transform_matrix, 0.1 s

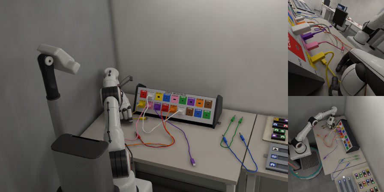R 622 208 -4, 7 -16 -98, -81 -59 4, 7, tips 27 47 153, 25 90 156, 9 61 105, -14 57 94, -30 56 85. Base. Camera -967 -631 1178, 79 36 -50, 38 -92 -7
matrix: 0.587 -0.807 0.071 0.622 -0.791 -0.590 -0.163 0.208 0.173 0.040 -0.984 -0.004; gripper: 0.007; thumb: 0.027 0.047 0.153; index: 0.025 0.090 0.156; middle: 0.009 0.061 0.105; ring: -0.014 0.057 0.094; little: -0.030 0.056 0.085
base: 0.000 0.000 0.000

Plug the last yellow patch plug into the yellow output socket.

matrix: 0.588 -0.806 0.066 0.622 -0.791 -0.591 -0.159 0.211 0.167 0.042 -0.985 -0.014; gripper: 0.011; thumb: 0.024 0.044 0.155; index: 0.024 0.090 0.156; middle: 0.009 0.062 0.105; ring: -0.014 0.057 0.093
